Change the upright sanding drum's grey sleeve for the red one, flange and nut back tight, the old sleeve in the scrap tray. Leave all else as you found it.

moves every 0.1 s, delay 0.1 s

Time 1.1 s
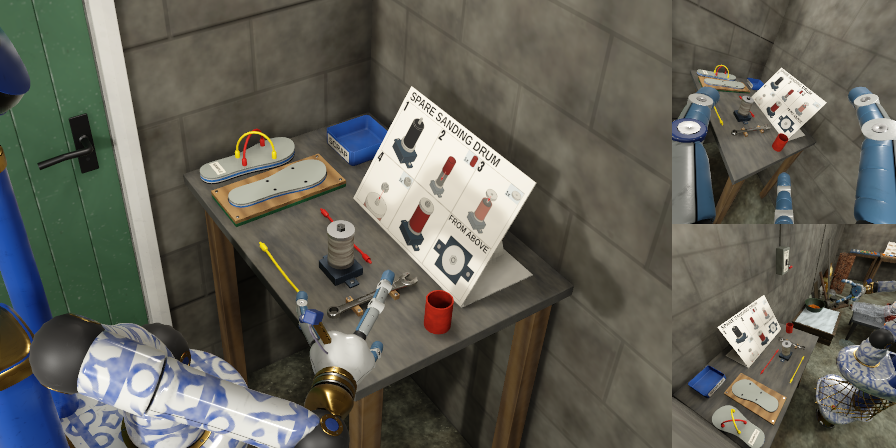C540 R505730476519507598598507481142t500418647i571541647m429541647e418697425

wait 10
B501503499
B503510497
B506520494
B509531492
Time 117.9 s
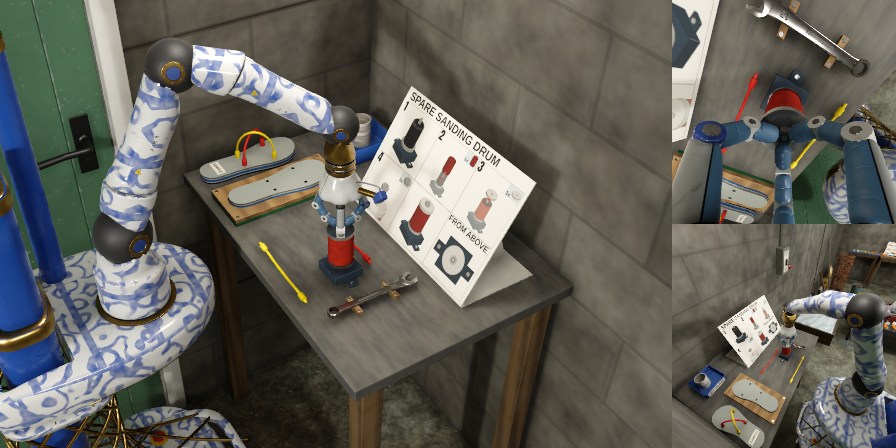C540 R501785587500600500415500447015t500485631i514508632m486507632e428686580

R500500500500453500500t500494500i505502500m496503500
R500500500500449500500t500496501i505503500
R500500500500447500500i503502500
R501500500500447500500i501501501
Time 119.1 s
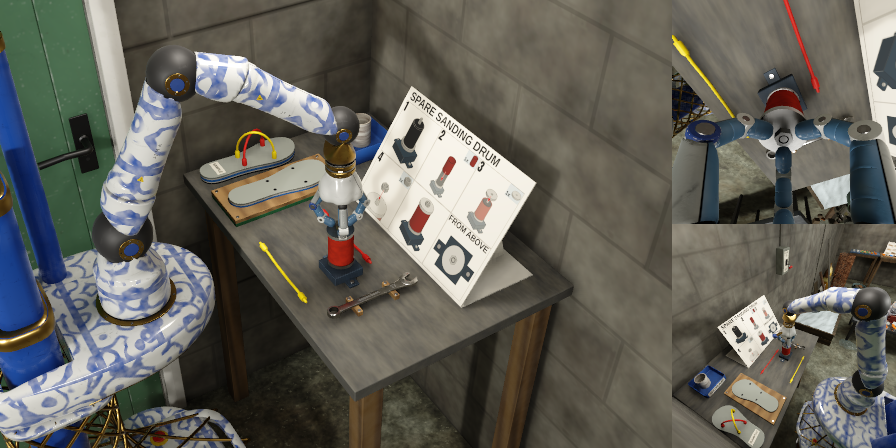C540 R501785587500600500594500467026t500479632i518511632m482510632e430685571

R500500500500447500500
R500500500500447501500
R500500499499447501500
R500500500499446500500
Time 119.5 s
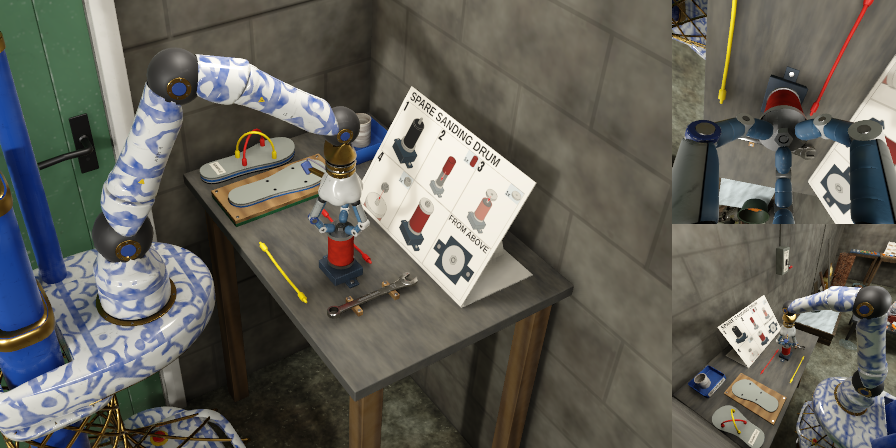C540 R501785587500600500590500543026t500479632i518511632m482510632e431685569

R500499501500447500500
R500499500500446500500
R500500500500446500500
R500500500500447500500
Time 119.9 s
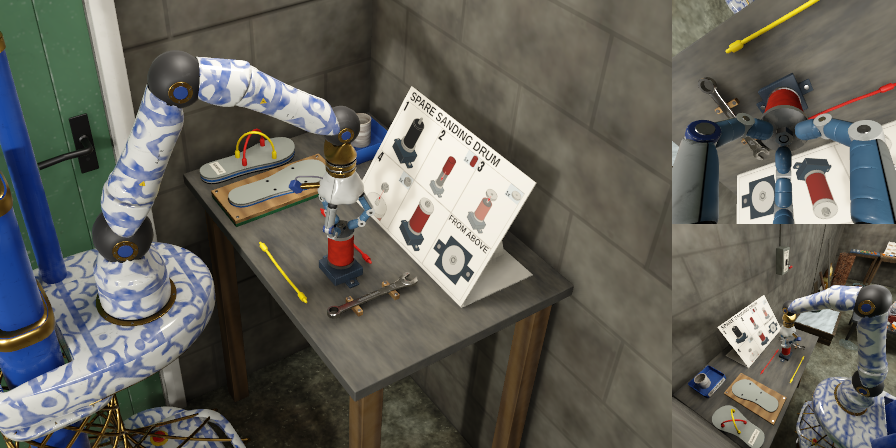C540 R501785587500600500534500594026t500479632i518511632m482510632e432685566

R500500500499447500500
R500500500499447500500t500503500i498498500m502499500
R500500500500447500500t500505500i496497500m504498500
R500500500500449500500
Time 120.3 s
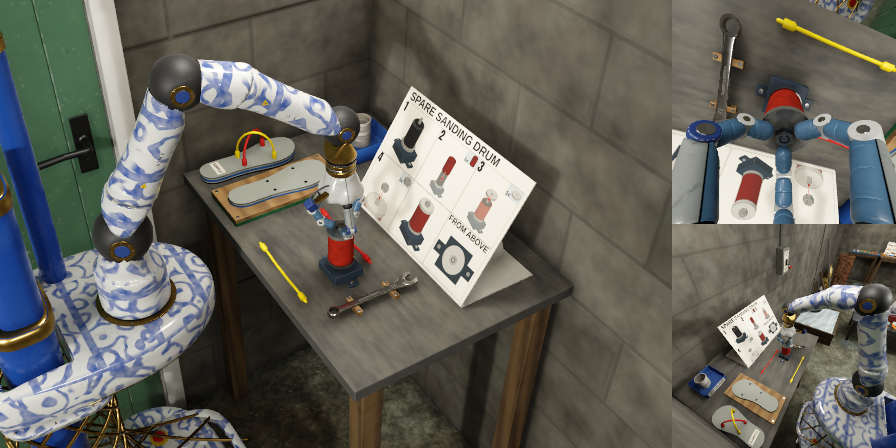C540 R501785587500600500458500591024t500481632i517510632m483509632e433685564

R500500500500461500500t500504500i496498500m504498500
R500500500500476500500t500503500i496498500m504498500
R500500500500489500500t500504500i496498500m504498500
R500500500500499500500t500499500i499499500m501500500
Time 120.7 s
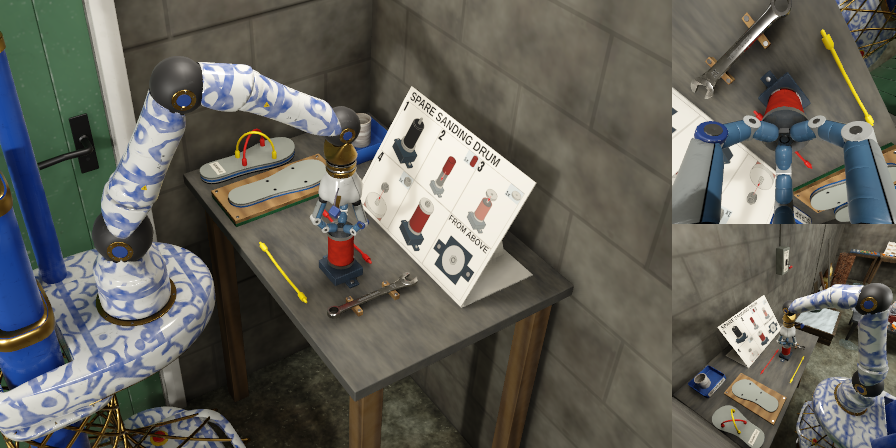C540 R501785587500600500420500560015t500485633i513508633m487507633e433685562

R500500500500507500500t500502498i496497496m504498497
R500500500500514500500t500505496i492495493m508496494
R500500500500526500500t500507495i489494492m510494492
R500500500500538500500i490495493
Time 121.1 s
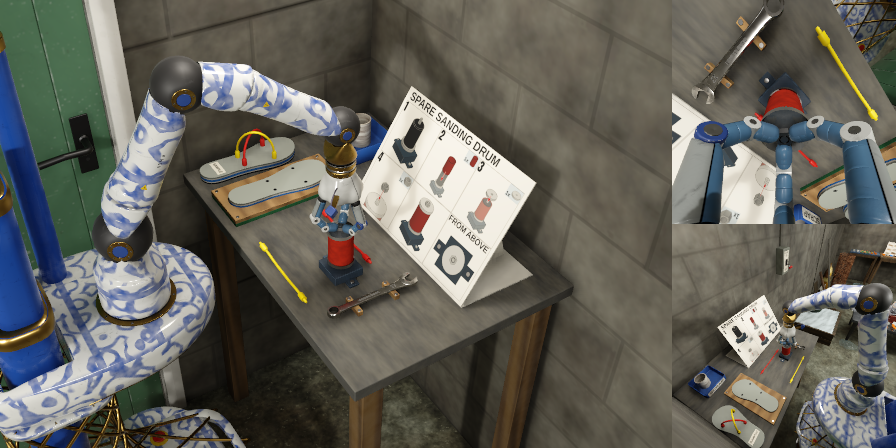C540 R501785587500600500429500571013t500486632i513507632m488507632e433685562

R500499500500547500500
R500499500500551500500
R500499500501553500500
R500499500501553500500
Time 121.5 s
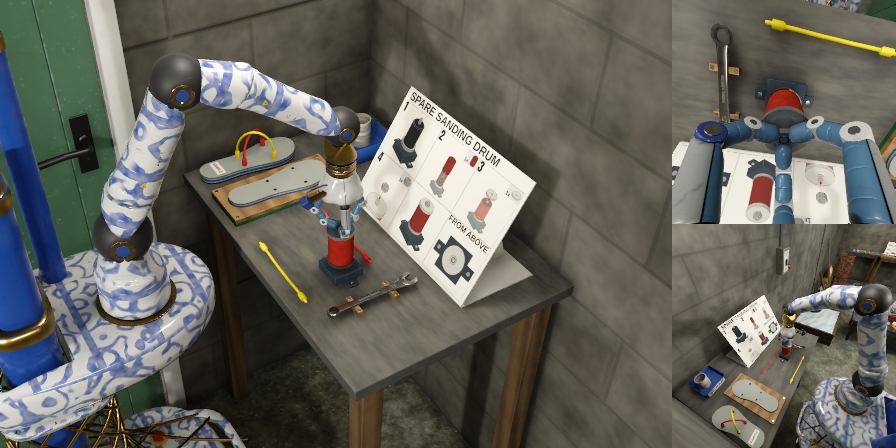C540 R501785587500600500490500600012t500486631i512507632m488506632e433685564

R500499500500553500500
R500499500500553500500
R500499500500554500500
R500499500500554500500
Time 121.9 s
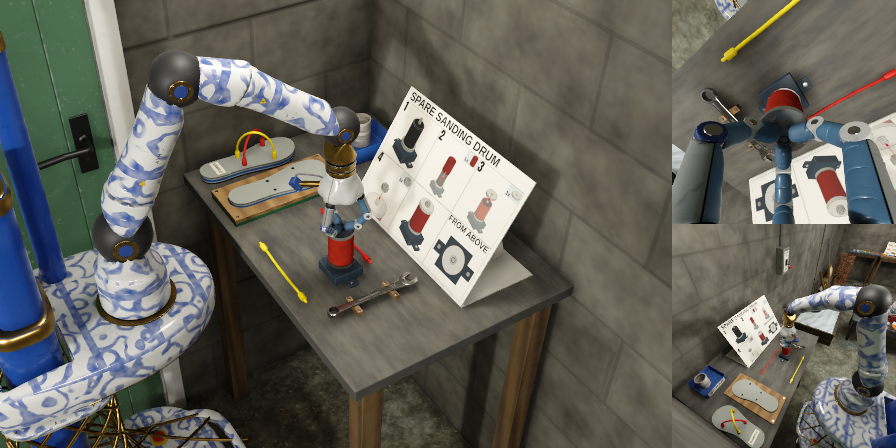C540 R501785587500600500562500578012t500486631i512507632m488506632e432685567

R500499500500554500500
R500499500501554500500
R500499500501554500500
R500499500500553500500
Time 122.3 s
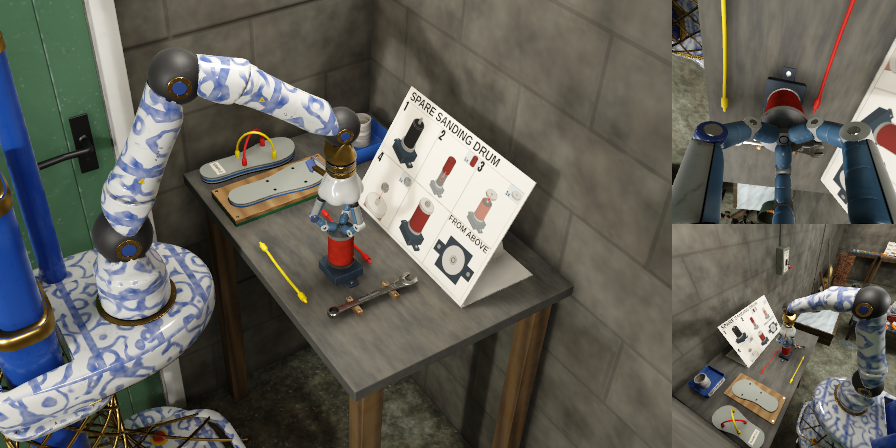C540 R501785587500600500599500511012t500486631i512507632m488506632e431685569

R500499500500553500500
R500499500500553499500
R500499500500554499500
R500499500501554500500
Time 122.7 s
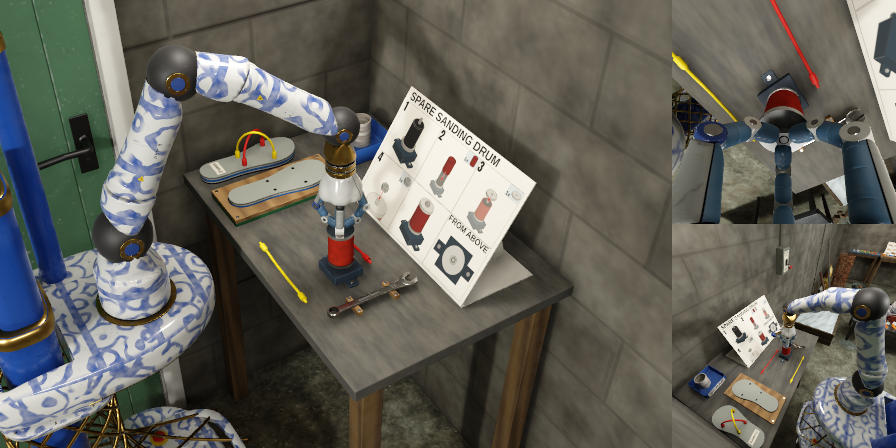C540 R501785587500600500579500438012t500486631i512507632m487506632e430685572

R500499500501554500500
R500499501500553500500
R500499501500553500500i492494493m510496493
R500499501500553500500
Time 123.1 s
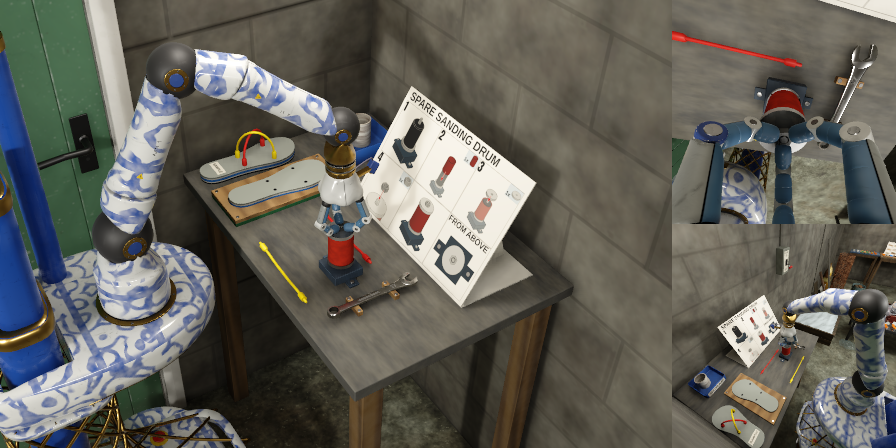C540 R501785587500600500512500401012t500486631i512507632m487506632e430685575

R500499500500553500500
R501499500500553500500
R501498500500554499500
R500498501500552499500
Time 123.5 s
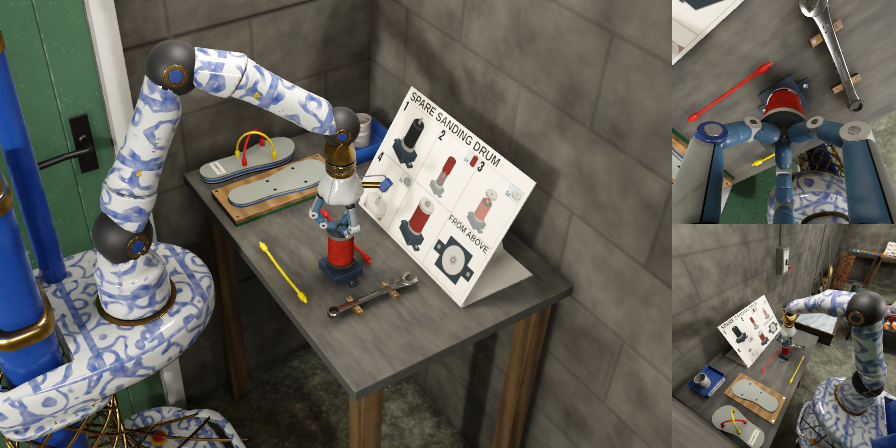C540 R501785587500600500439500421012t500486631i512507632m488507632e429686578

R500499501501538500500
R500500500501524500500
R500500500500511500500
hold
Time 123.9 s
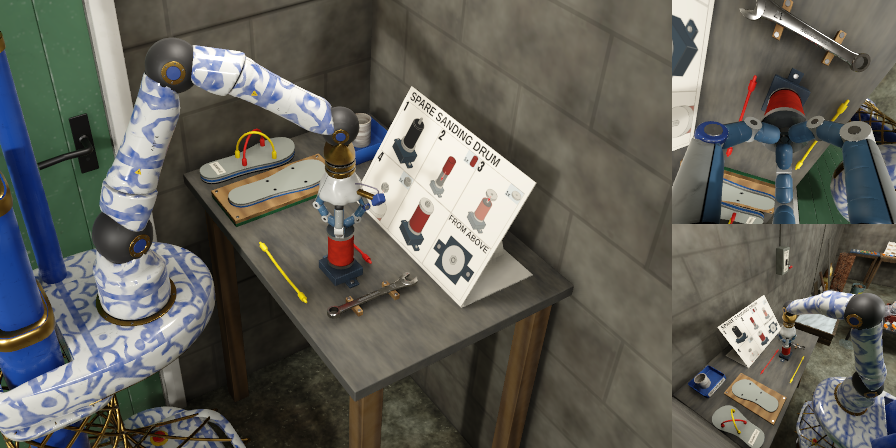C540 R501785587500600501409501459012t500486631i513507632m488507632e428686580

hold
Rt500504498i493496495m507496495
R500500500500498500500t500501499i497498498m503499498
R500500500500493500500t500499500i501500500m499500500
R500500500500486500500t500498500i501501500m499501500
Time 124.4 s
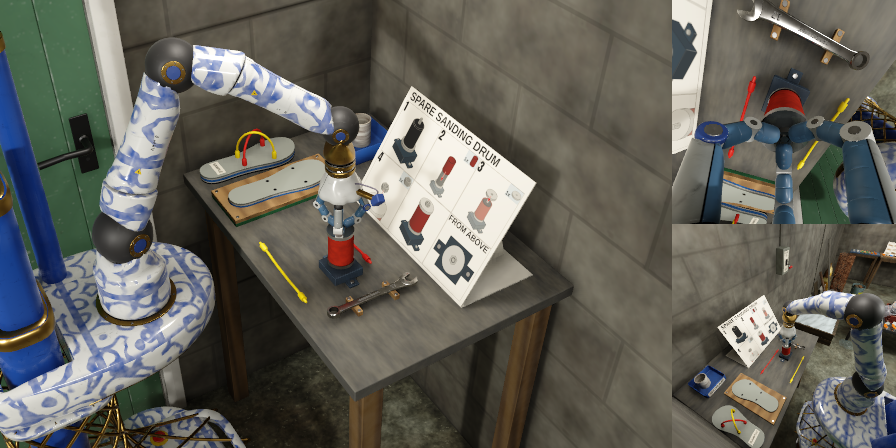C540 R501785587500600500409500459012t500486631i513507632m488507632e428686581

R501500500499474500500t500498500i502501500m498501500
R501500500499462500500t500497500i502501500m498502500
R500500500500454500500t500496500i504502500m496503500
R500500500500449500500
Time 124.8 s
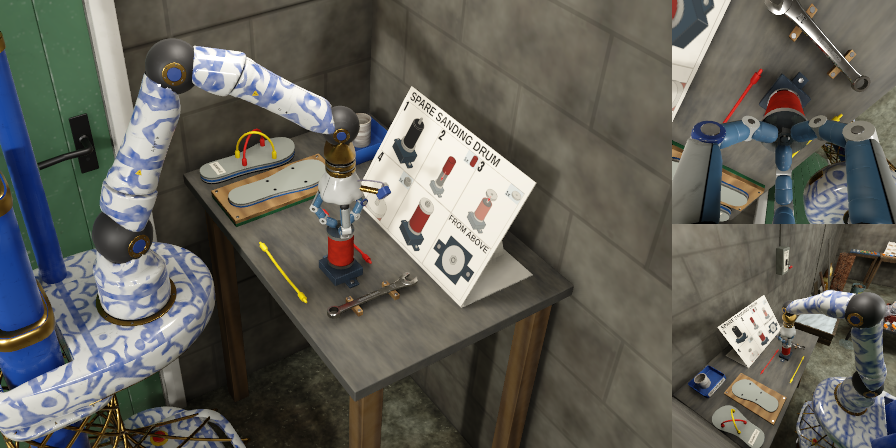C540 R501785587500600500429500430017t500484631i515509632m486508632e429686579

R500500500499447500500
R500500500499446500500t500499501
R500500499500447500500t500499501
R500499499500447500500t500499501
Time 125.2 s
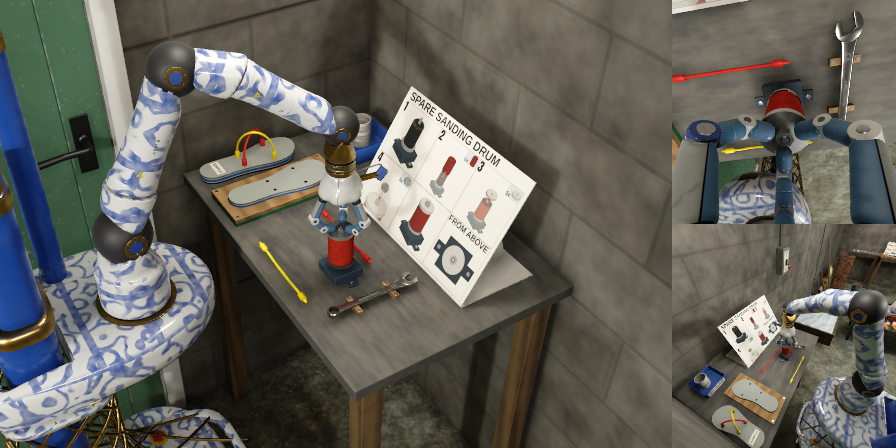C540 R501785587500600500497500400024t500481631i518510632m483510632e429685576

R500499500500446501500m499500501
R500500500499446501500
R500501500499446500500t500499500
R500500500500447500500
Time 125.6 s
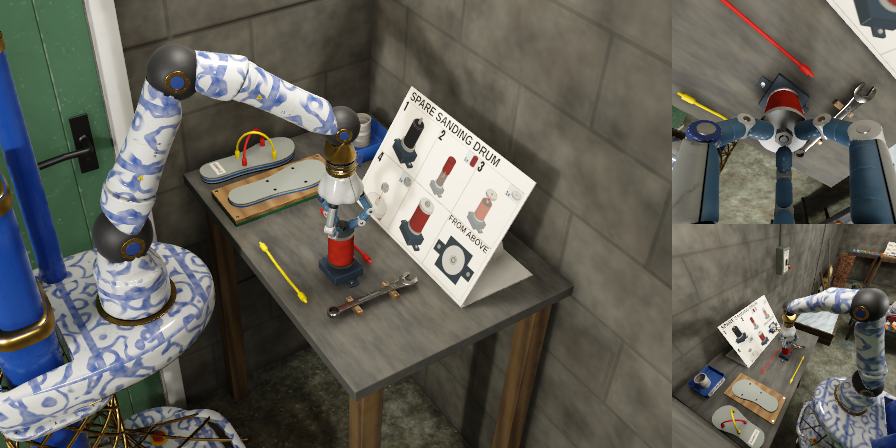C540 R501785587500600500568500427025t500480632i518510632m482510632e430685573

R500500500500447500500
R500500500500447500500
R500500500500447500500
R500499500500446500500
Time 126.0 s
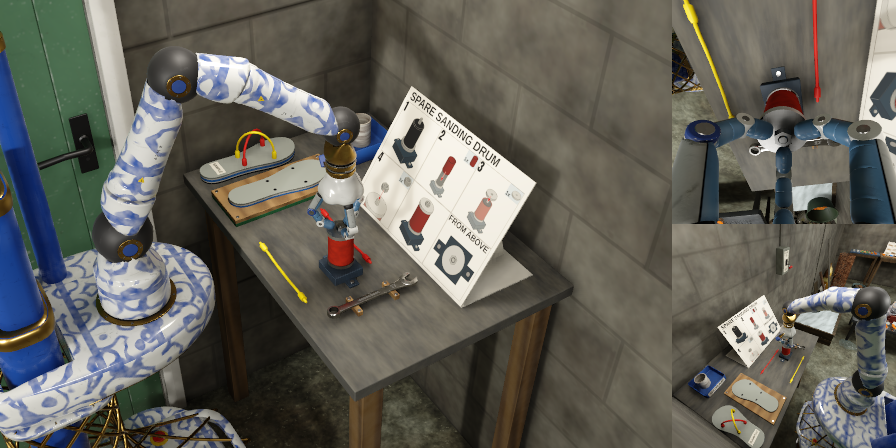C540 R501785587500600500600500495026t500479632i518510632m482510633e431685570

R500499499499446500500
R500500499499446500500
R500500500499447500500
R500500500500447500500
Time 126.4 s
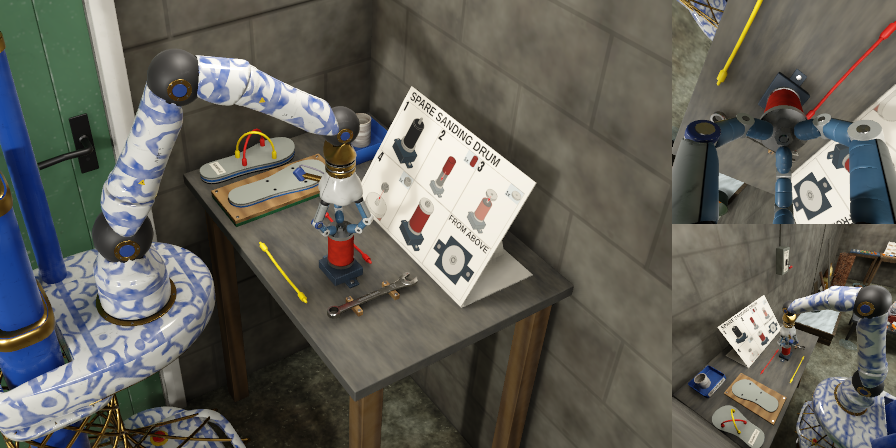C540 R501785587500600500574500567026t500479632i518510632m482510633e432685567

R500500501500446500500
R500500500499446500500
R500500500499447500500
R500500500500447500500t500503500i498499500m503499500
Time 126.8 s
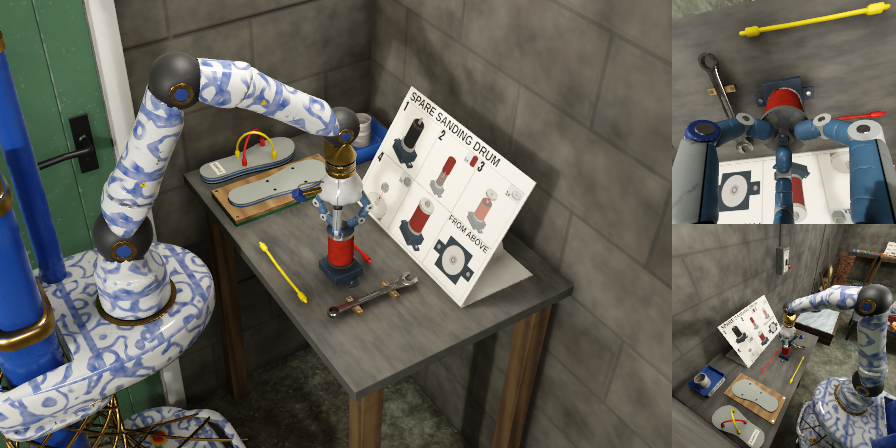C540 R501785587500600500506500600026t500479632i518510632m482510633e432685565

R500500500500447500500t500505500i496498500m505498500
R499500500499449500500
R499500500499461500500t500504501i496498501m504497500
R500500500500476500500t500504501i496498501m504497500
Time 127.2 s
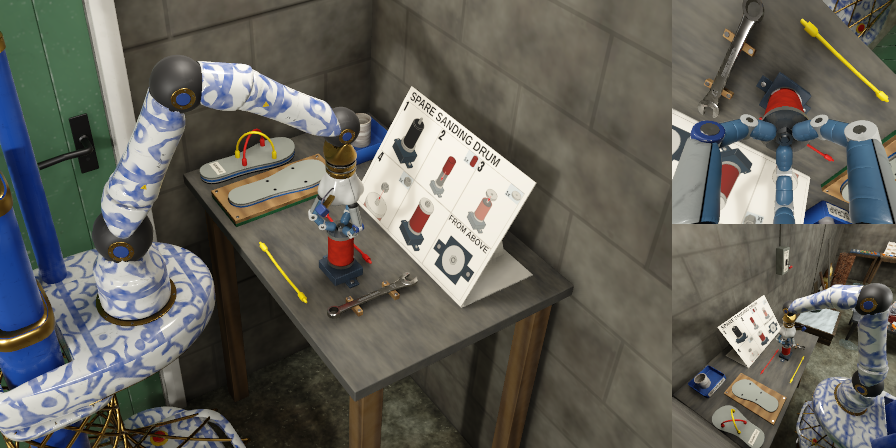C540 R501785587500600500435500576018t500483632i515509632m485509633e433685562

R500500500500490500500t500504500i496497500m504497500
R500500500500499500500t500502498i496497497m504498497
R500500500500507500500t500508493i488493490m512493490
R500500500500514500500t500513489i482489483m519489483
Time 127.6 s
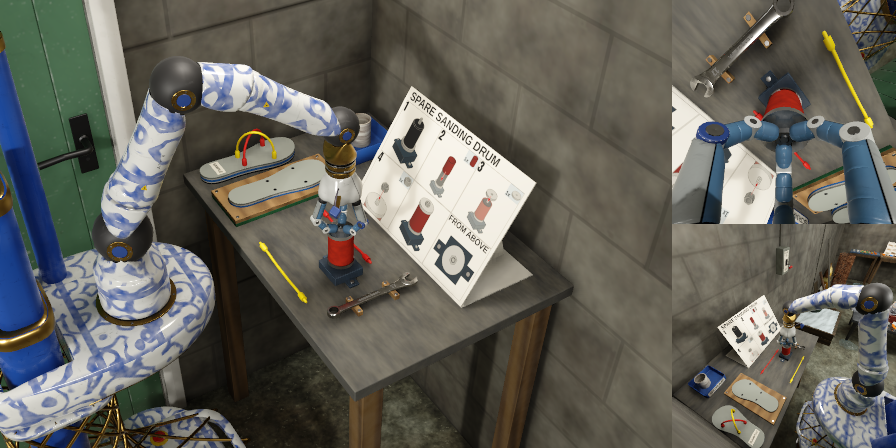C540 R501785587500600500420500560013t500485633i513508633m487507634e433685562

R500499500500526500500t500515488i480489481m520489481
R500499500501538500500t500514489i481488482m520489482
R500499500501547500500
R500498500500552500500t500514490
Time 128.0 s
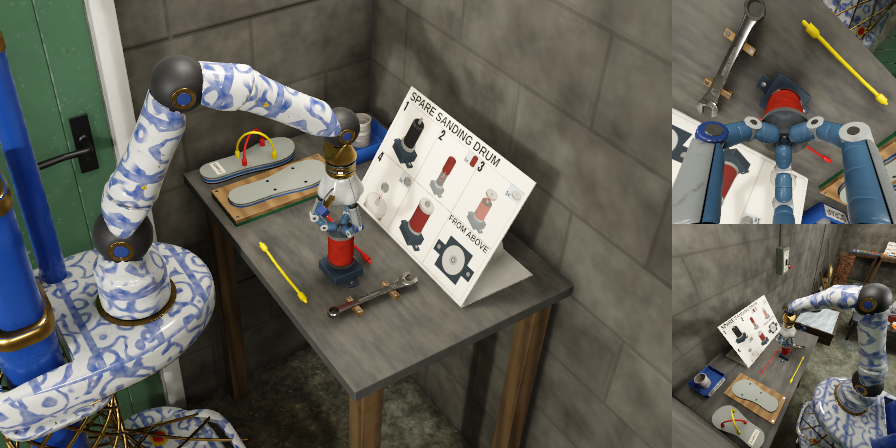C540 R501786587500600500447500585012t500486632i512507632m488506632e433685563

R500498500500555500500
R500498500500556500500
R500498500501556500500
R500498500501556500500
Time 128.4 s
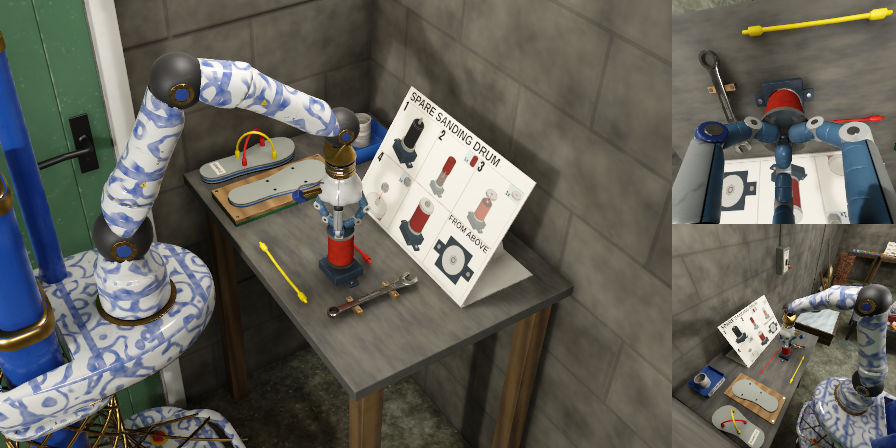C540 R501786587500600500521500598012t500486632i512507632m488506632e432685565

R500498500500555500500
R500498500500555500500
R500498500501555500500
R500498500501556500500
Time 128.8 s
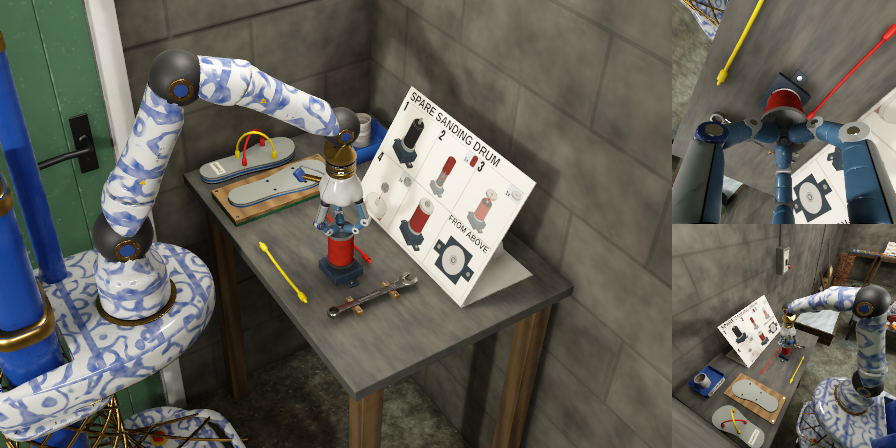C540 R501786587500600500585501552012t500486632i512507632m488506632e432685568

R500498500500556500500
R500498500500556500500
R500498500501555499500
R500498500500555499500
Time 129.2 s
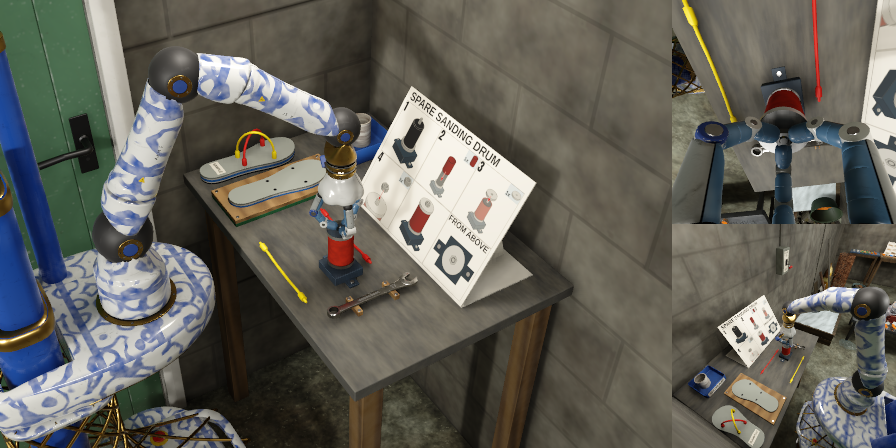C540 R501786587499600500596501473012t500486632i512507632m488506632e431685571

R500498500500555500500
R500498500500555500500
R500498500501556499500
R500498500501556499500
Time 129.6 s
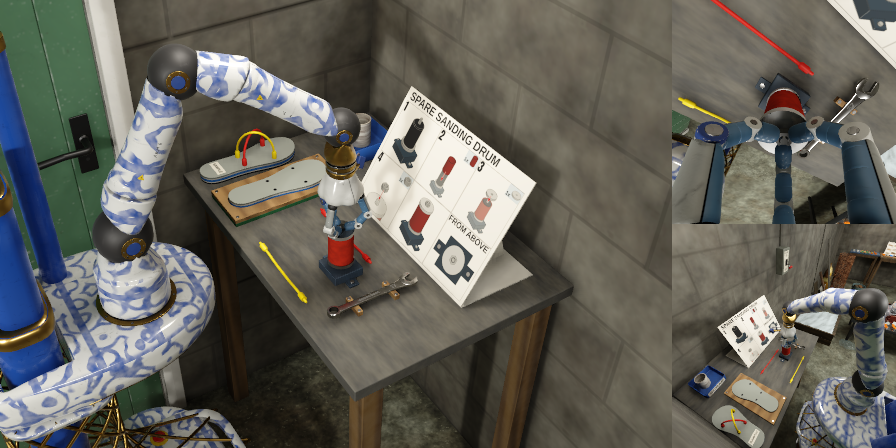C540 R501786587499600500548500412012t500486632i512507632m488506632e430685574

R501498500500555500500
R501498500500554500500
R501498500500547500500m521490482
R501498500500538500500
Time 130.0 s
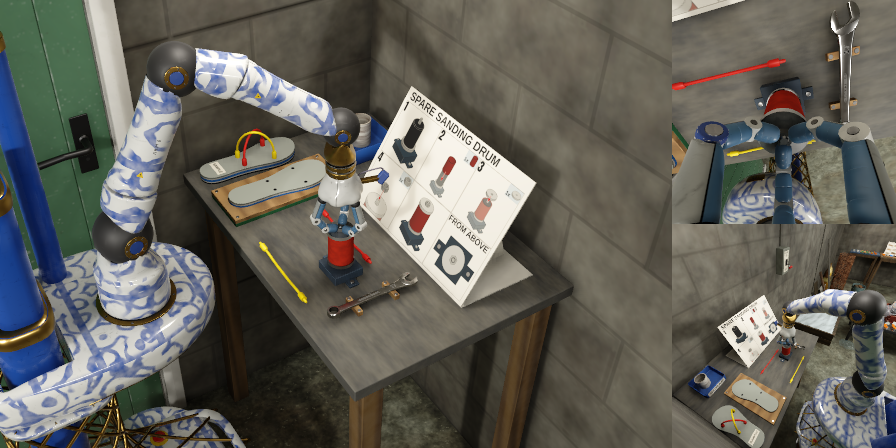C540 R501786587500600500470500405012t500486632i512507632m488506632e429686577

R501498500500529500500
R501498500500522499500
R501498500500517499500
R501498500500513500500
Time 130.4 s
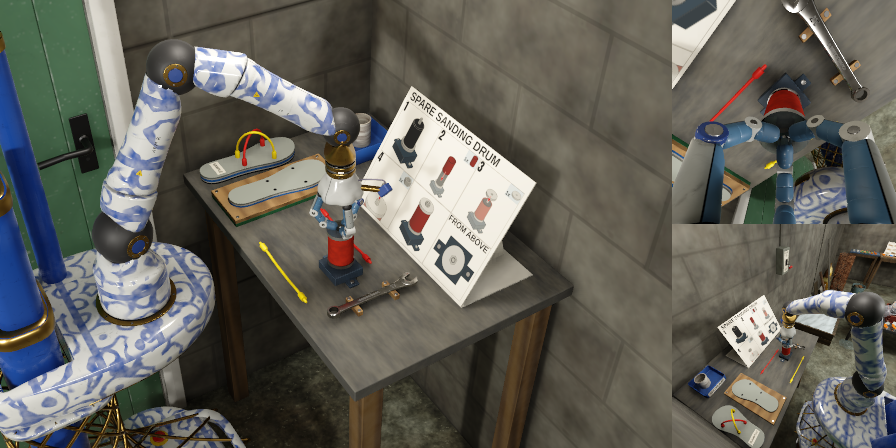C540 R501786587500600500431500427013t500486632i513507632m489508633e429686579

R501499500500508500500i478489481
hold
hold
R501490499t500511492i482492486m515489486
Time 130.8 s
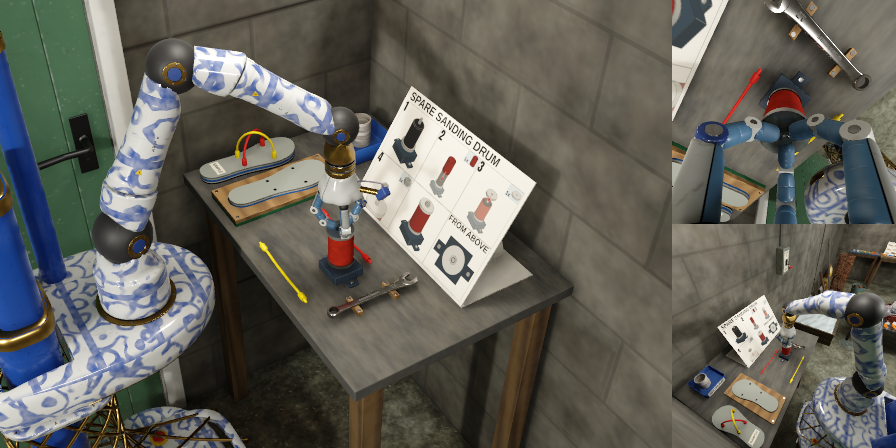C540 R501786587500600500423500436013t500486633i514506633m489509633e429686580

R501482499t500504497i493497496m506496496
R500478500t500499500i501500500m500500499
R500482500t500493503i507503503m495504502
R500491500t500488503i512507503m488506503
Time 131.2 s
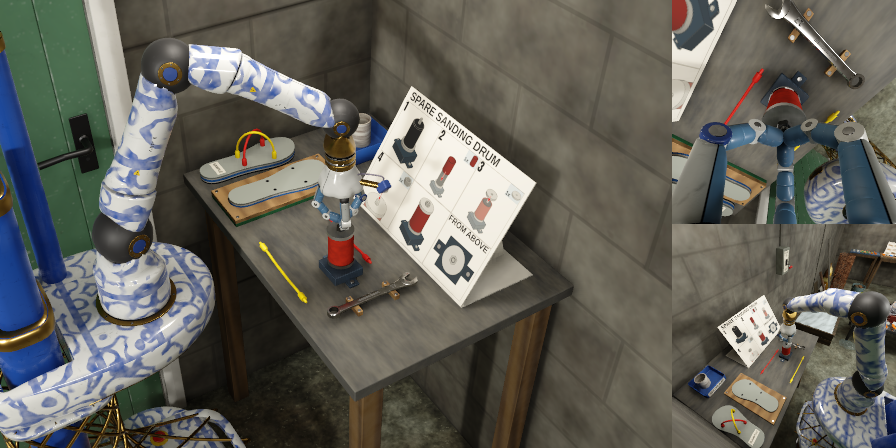C540 R501780587501600500423500437003t500490630i509504630m493506630e427685578

Rt500486501i513509501m486506501
Rt500488501m487505500
hold
Rt500497500m496502500
